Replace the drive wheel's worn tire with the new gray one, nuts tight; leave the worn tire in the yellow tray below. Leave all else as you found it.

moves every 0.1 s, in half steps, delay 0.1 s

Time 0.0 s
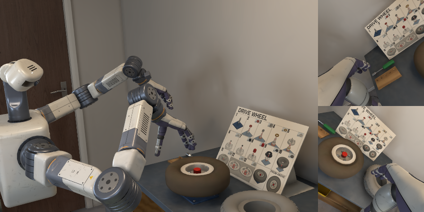C513 R502607559500600500588500547096t515488623i521606624m504606625r487607622l472604602e464605480 L492599665500600500411500453096t515512623i521394624m504394625r487393622l472396602e407586695

hold
R500498500 L500498500
R500490500e500490500 L500490500e500490500
R500480500e500480500 L500480500e500480500
R500470500e500468500 L500470500e500470500
R498462500e500462500 L500462500e500462500
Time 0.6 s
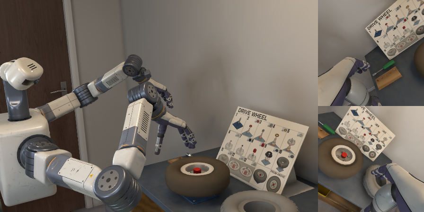C513 R502605559500600500588500547096t515488623i521606624m504606625r487607622l472604602e464601480 L492596665500600500411500453096t515512623i521394624m504394625r487393622l472396602e407583695

R500452500e502456502 L500452500e500454498
R500448500e504456506 L500448500e502452496
R500452500e504460504 L500452500e502456498
R500454500e502456502 L500454500e500456500
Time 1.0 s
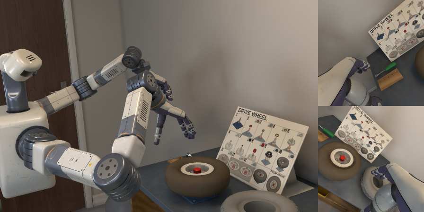C513 R502595559500600500588500547096t515488623i521606624m504606625r487607622l472604602e465593481 L492587665500600500411500453096t515512623i521394624m504394625r487393622l472396602e407574695

R500460500e498456498 L500460500e500458502
R500456500e498454498 L500456500e500456500
R500456500e500456500 L500456500e500456500
R500458500e500458500 L500458500e500458500
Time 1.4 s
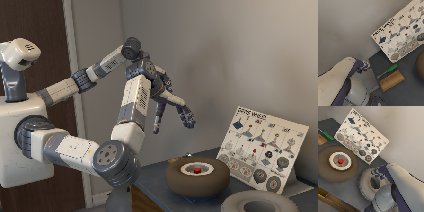C513 R502586559500600500588500547096t515488623i521606624m504606625r487607622l472604602e465583481 L492578665500600500411500453096t515512623i521394624m504394625r487393622l472396602e407565695

R500458500e500458500 L500458500e500458500
R500458500e500458500 L500458500e500458500
R500458500e500458500 L500458500e500458500
R500460500e500458500 L500460500e500458500
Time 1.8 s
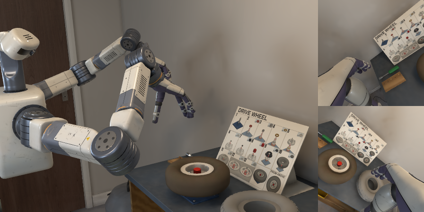C513 R502577559500600500588500547096t515488623i521606624m504606625r487607622l472604602e465575481 L492569666500600500411500453096t515512623i521394624m504394625r487393622l472396602e407556695

R500460500e500458500 L500460500e500458500
R500460500e500460500 L500460500e500460500
R500460500e500462500 L500460500e500462500
R500460500e500460500 L500460500e500462500
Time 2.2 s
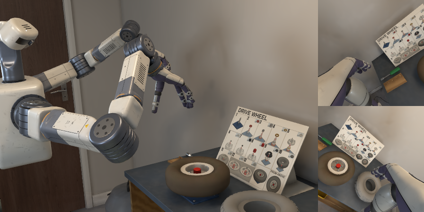C513 R502569559500600500588500547096t515488623i521606624m504606625r487607622l472604602e465567481 L492561665500600500412500453096t515512623i521394624m504394625r487393622l472396602e407548695

R500462500e500460498 L500462500e500462500
R500464500e498462498 L500464500e500462500
R500464500e500464500 L500464500e500462500
R500462500e500464500 L500462500e500462500
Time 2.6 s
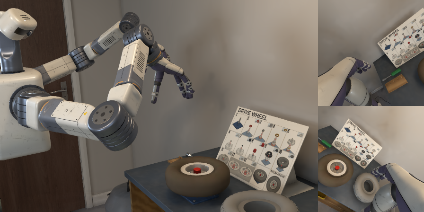C513 R502562559500600500588500547096t515488623i521606624m504606625r487607622l472604602e465559481 L492553665500600500411500453096t515512623i521394624m504394625r487393622l472396602e407540695

R500460500e500462500 L500460500e500462500
R500462500e500462500 L500462500e500462500
R500464500e500462500 L500464500e500462500
R500464500e500464500 L500464500e500462500
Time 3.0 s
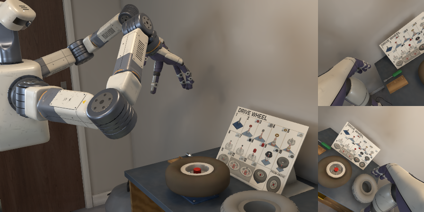C513 R502554559500600500588500547096t515488623i521606624m504606625r487607622l472604602e465551481 L492545665500600500411500453096t515512623i521394624m504394625r487393622l472396602e407533695

R500464500e500464500 L500464500e500464500
R500464500e500464500 L500464500e500464500
R500470500e496466496 L500470500e500468502
R500478500e494468494 L500478500e500474504
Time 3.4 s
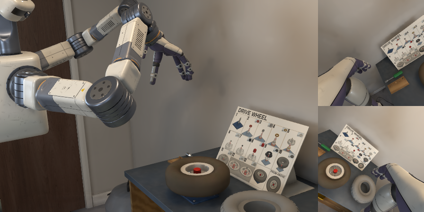C513 R502547559500600500588500547096t515488623i521606624m504606625r487607622l472604602e465544481 L492538665500600500411500453096t515512623i521394624m504394625r487393622l472396602e407525695

Le498484504
R500498500
hold
hold
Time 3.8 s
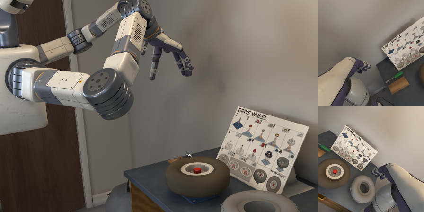C513 R502545559500600500588500547096t515488623i521606624m504606625r487607622l472604602e464542480 L492536665500600500411500453096t515512623i521394624m504394625r487393622l472396602e407524695

hold
hold
B503500497
B513500485
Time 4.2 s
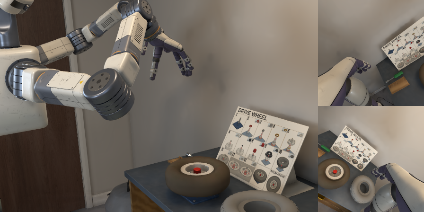C513 R502545559500600500589500546096t515488623i521606624m504606625r487607622l472604602e464542480 L492536665500600500411500454096t515512623i521394624m504394625r487393622l472396602e407524695

B528500467
B542500451
B549502444
B547504446
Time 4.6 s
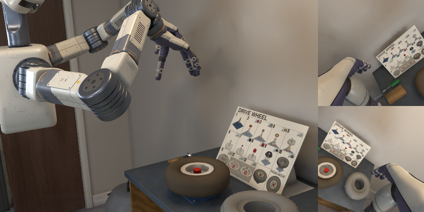C513 R513545548500600500594500535096t515488623i521606624m504606625r487607622l472604602e465542474 L516536654500600500406500466096t515512623i521394624m504394625r487393622l472396602e436523695

B539505454
B524504471
hold
hold
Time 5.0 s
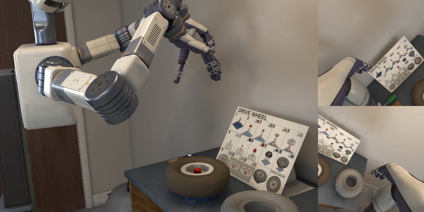C513 R521545540499600500597501525096t515488623i521606624m504606625r487607622l472604602e465542472 L535537646499600500403499475096t515512623i521394624m504394625r487393622l472396602e457523694

hold
hold
hold
hold
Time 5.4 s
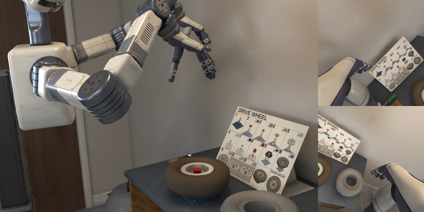C513 R518544540500600500597500526096t515488623i521606624m504606625r487607622l472604602e464542472 L532536646500600500403500474096t515512623i521394624m504394625r487393622l472396602e456523694

hold
hold
hold
hold
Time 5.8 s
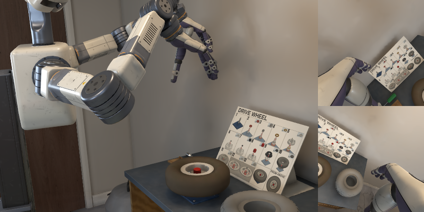C513 R519545540500600500597500526096t515488623i521606624m504606625r487607622l472604602e464542472 L532536646500600500403500474096t515512623i521394624m504394625r487393622l472396602e456523694

hold
E504501
E524506
E553514
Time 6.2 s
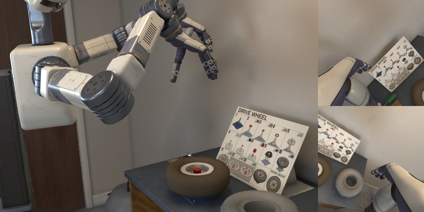C513 R519545540500600500597500526096t515488623i521606624m504606625r487607622l472604602e464542472 L533536646500600500403500475096t515512623i521394624m504394625r487393622l472396602e456523694

E580521
E591524
E580521
E551513
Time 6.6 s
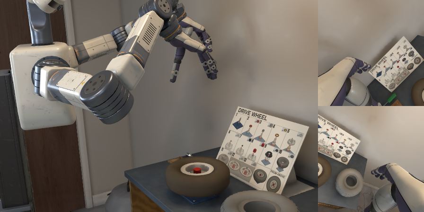C513 R519545540500600500597500526096t515488623i521606624m504606625r487607622l472604602e464542472 L532536646500600500403500475096t515512623i521394624m504394625r487393622l472396602e456523694

hold
hold
hold
hold
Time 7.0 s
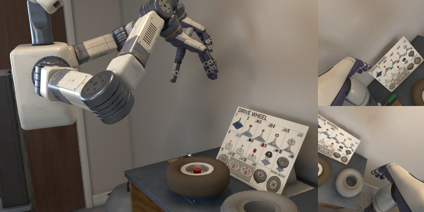C513 R519545540500600500597500526096t515488623i521606624m504606625r487607622l472604602e464542472 L533536646500600500403500475096t515512623i521394624m504394625r487393622l472396602e456523694

hold
hold
Rt500506501i500494501m500493500r500493500l500495503 L501514504t500494501i500506501m500507500r500507500l500505503
Rt500512501i500488501m500488500r500488500l500491505 L502530509500498500500t500489501i500512501m500512500r500512500l500509505
Rt500513501i500486501m500488500r500488500l500491504 L502556517500496500500t500487501i500514501m500512500r500512500l500509504
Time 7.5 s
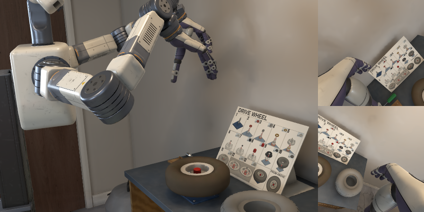C513 R519545540500600500597500526089t515494624i521598626m504599625r488600622l472600605e464542472 L533539647500600500403500474090t515506624i521402626m504401625r488400622l472400605e456525695

Rt500512500i500489500m500488500r500488500l501490504 L502576525500496500500t500488500i500511500m500512500r500512500l501510504
Rt500512500i500489500m500488500r500488500l501492503 L502600532500494500500t500488500i500511500m500512500r500512500l501508503
Rt500512500i500489500m500488500r500488500l500483502 L503614536500494500500t500488500i500511500m500512500r500512500l500510502e481556534
Rt500512500i500489500m500488500r500488500l500487501 L505620536500494500500t500488500i500511500m500512500r500512500l500512501
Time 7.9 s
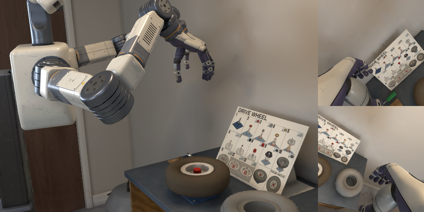C513 R519545540500600500597500526058t515510624i521583626m504584625r488584622l473585610e464542472 L533558653500600500404500471059t515490624i521417626m504416625r488416622l473413610e453536701

Rt500501500i500500499m500499500r500495500l500495499 L505620536500494500500t500489500i500504500m500502500r500505500l500506500
Rt501512498i500495499m500497499r500495500l500499499 L504620534500492500500t500499500i500504500m500504500r500504500
Rt500502500i500495500m500495500r500496500l500498500 L503622536500492500500t500498500i500504500l500502499
Rt500503500i500496500m500495500 L503620536500494500500t501482496i500513498m500508499e477556517
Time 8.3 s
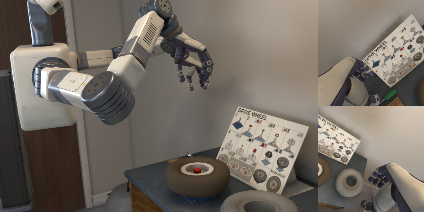C513 R519545540500600500597500526041t516520624i521576625m504577625r488576622l472578609e465543472 L534582660500600500406500466045t515483625i521424626m504423625r488423622l473420609e449548706

Rt500501500m500500501l500499500 L503620538500494500500t500499500i500501500m500501500e478554513
Rt501520496i500491499m500497499 L503620536500494500500i500496500e479552509
Rt499500500i500500501m500499500 L503622536500492500500e480554505
Rt500509498i500494499m500495499 L505620536500492498500e483548502
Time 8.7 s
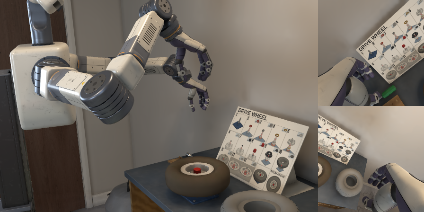C513 R519545540500600500597500526028t516529623i521570625m504574625r488574622l472576609e464542472 L535606667499600500408499462041t515481624i521425625m504424625r488423622l473422609e445559708

Rt499490502i500503501m500500501 L505622536500492498500
L505620536500494498500
Ri500504500 L504618534500494500500
L502608532500494500500
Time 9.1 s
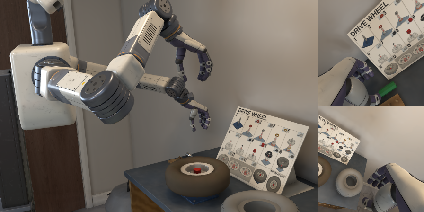C513 R519545540500600500597500526038t515520624i521573626m504574626r488574622l472576609e464542472 L536631674500600500410500457043t515482624i521424625m504424625r488423622l473422609e442569707

Ri500501500 L501594527500494500500e496534484
L503566521
L503542513500498498500
L500520506
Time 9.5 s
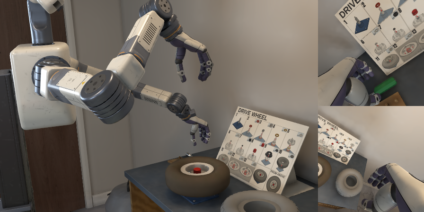C513 R519545540500600500597500526039t515520625i521574626m504574626r488574622l472576609e464542472 L536646679500600500411500455043t515482624i521424625m504424625r488423622l473422609e442575704

hold
L500500500
L500500500
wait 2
R499502504504500501500
R495502511508502502500
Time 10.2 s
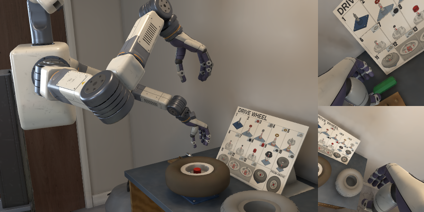C513 R519545540500600500597500526039t515520625i521574626m504574626r488574622l472576609e464542472 L536647679500600500411500455043t515482624i521424625m504424625r488423622l473422609e442576704

R493504519515502506500
R489504528520502509500
R485506535528504513500e490498491
R481504543535506515500e483496487
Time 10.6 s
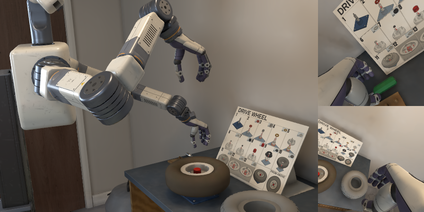C513 R517545545495599511597502524039t515520625i521574626m504574626r488574622l472576609e463542471 L536647679500600500411500455043t515482624i521424625m504424625r488423622l473422609e442576704

R477500548543510519500e484496490
R472496555547512526500e485500488
R467492558554514532500e480498489
R464484559558518540500e479498486
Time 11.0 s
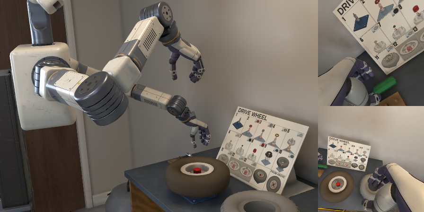C513 R511545557482590541598511519039t515519625i521574626m504574626r488574622l472576609e460542469 L536647679500600500411500455043t515482624i521424625m504424625r488423622l473422609e442576704

R464474559564522547500e475498485
R464462559568524557500e475500483
R468452552572528566500e471498482
R476440544576532575500e469496484
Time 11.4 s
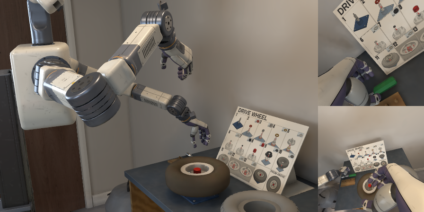C513 R503538570466553578592537515039t515519625i521574626m504574626r488574622l472576609e455542466 L536647679500600500411500455043t515482624i521424625m504424625r488423622l473422609e442576704

R488432532578534584500e467496483
R501428519578536592500e469498484
R520428503579538601500e469496486
R539430485583538610500e467496485
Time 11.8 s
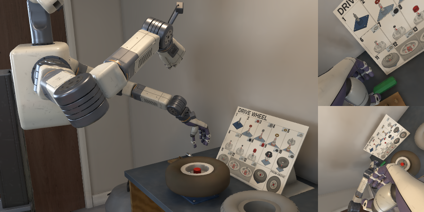C513 R502521577477486596562574526039t515519625i521574626m504574626r488574622l472576609e449541463 L536647679500600500411500455043t515482624i521424625m504424625r488423622l473422609e442576704

R559440472586536617500e472496489
R574460476588530617500e496502499
R586484503583520612500e536510513
R595516539576512606500e572516533 Le500498500
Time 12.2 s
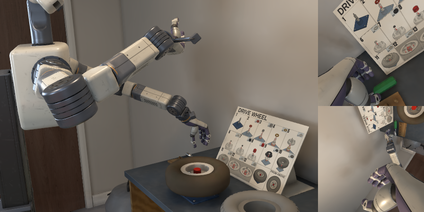C513 R517509571533436570507575565039t515519625i521574626m504574626r488574622l472576609e448541463 L536646679500600500411500455043t515482624i521424625m504424625r488423622l473422609e442575704

R599548567566508606500e593516549 Le500500502
R596582585553508609500
R579608601540510609500
R556624611526510606500e599506581
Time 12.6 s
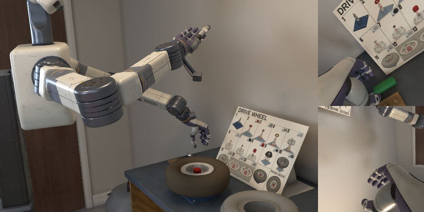C513 R538521584581457540471531591039t515519625i521574626m504574626r488574622l472576609e468544474 L536647679500600500411500455043t515482624i521424625m504424625r488423622l473422609e442575704

R527640619513510602500e593504588
R502656620501510601500
R477660612491514599500
R465648582489524600500e563484593
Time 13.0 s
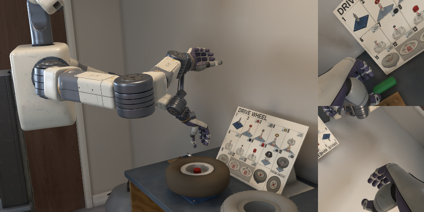C513 R543552606593519531468500595039t515519625i521574626m504574626r488574622l472576609e485544493 L536647679500600500411500455043t515482624i521424625m504424625r488423622l473422609e442576704

R463618540493540599500e545484575 Le500500498
R466584506500552595500e529486555
R463560491503556585500e521490540
R460548488500558579500e518490536
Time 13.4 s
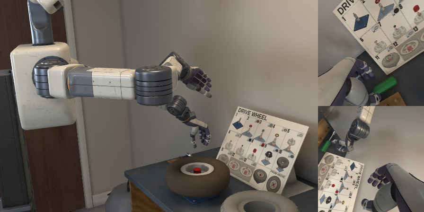C513 R535577613565575507500491600039t515519625i521574626m504574626r488574622l472576609e492542505 L536647679500600500411500455043t515482624i521424625m504424625r488423622l473422609e442576704

R455540489497556569500
R453530490495552561500
R451524491492548554500
R453516490490544547500
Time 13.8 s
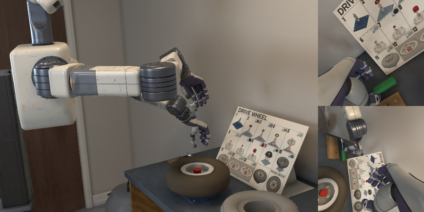C513 R524585610522597488540502592039t515519625i521574626m504574626r488574622l472576609e495541512 L536647679500600500411500455043t515482624i521424625m504424625r488423622l473422609e442576704

R457512489490538541500
R461508492489534534500
R465504493489528528500
R470502494490524522500
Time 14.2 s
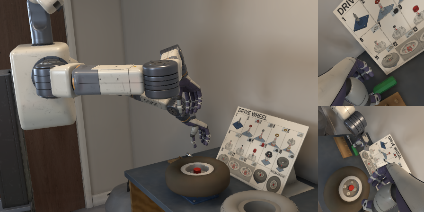C513 R514588607491597479559522578039t515519625i521574626m504574626r488574622l472576609e496540517 L536647679500600500411500455043t515482624i521424625m504424625r488423622l473422609e442576704

R477500494492518516500
R483500496493514513500
R490500498496508507500
hold
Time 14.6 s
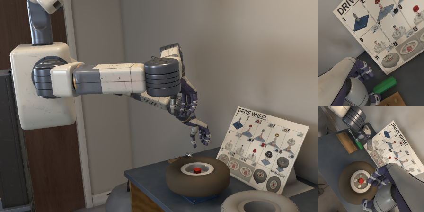C513 R509588606477594475565533568039t515519625i521574626m504574626r488574622l472576609e497540518 L536647679500600500411500455043t515482624i521424625m504424625r488423622l473422609e442576704

R500500500
hold
hold
L506516501
L511536505
